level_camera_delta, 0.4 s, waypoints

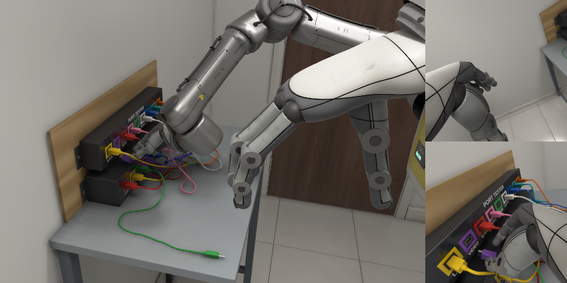R -181 471 846, -80 60 2, 3 0 100, 13, tips 15 30 134, 16 70 135, 7 47 80, -10 43 72. L 97 189 286, 0 100 0, 100 0 -9, 104, tips 9 10 133, 25 -112 135, 6 -113 135, -11 -113 131. Base. Camera 585, 2 46 89, 100 -4 0

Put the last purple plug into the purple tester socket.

R487519502500492503501t500500500i500502500m500500500r500500499 L500500500
